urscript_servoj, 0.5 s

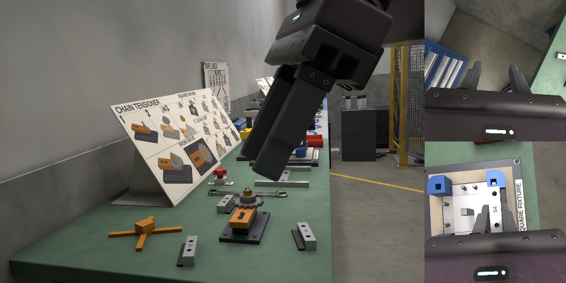R joints 71 111 -129 113 -45 -44 20, 88 -583 64, -20 -50 -84, -93 37 0, 20. L joints -4 126 -23 137 -24 -13 -48, 412 350 253, 50 0 -87, 0 -100 0, 48. Torso joints 879. Base. Camera 468 627 319, -5 -98 -18, -99 7 -8
servoj([1.2449, 1.9346, -2.2569, 1.9794, -0.7873, -0.7714, 0.3575]) # right
rq_move(209) # right
servoj([-0.0766, 2.2054, -0.4008, 2.3850, -0.4141, -0.2287, -0.8353]) # left
rq_move(144) # left
set_torso([0.879])
set_base([0.000, 0.000, 0.0000])

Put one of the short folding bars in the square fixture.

servoj([1.1467, 1.8211, -2.2615, 1.9250, -0.7036, -0.7460, 0.4207]) # right
rq_move(236) # right
servoj([-0.0812, 2.2019, -0.4009, 2.3841, -0.4124, -0.2332, -0.8381]) # left
set_torso([0.880])
